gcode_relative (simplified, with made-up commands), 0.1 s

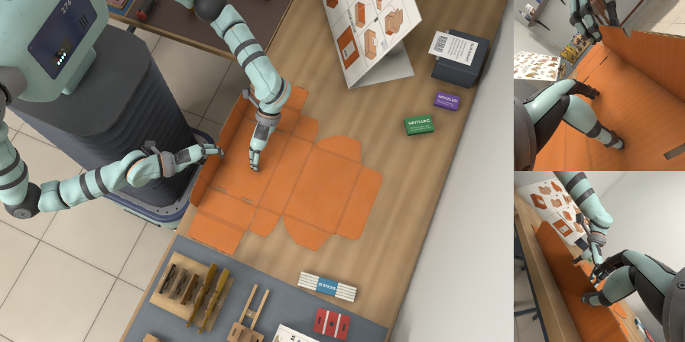R 411 -38 70, 45 39 -80, 62 52 60, 38, tips 14 11 105, 18 61 105, 4 61 105. L 502 44 13, 1 -3 -100, -9 100 -3, 81, tips 12 11 103, 18 -88 105, 2 -92 105. Base. Camera 808 -355 1212, -23 27 -94, 90 43 -9

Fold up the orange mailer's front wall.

T1 G91 G1 X11.4 Y0.3 Z-3.4 A-2.4 B2.6 C-1.5 S20.5
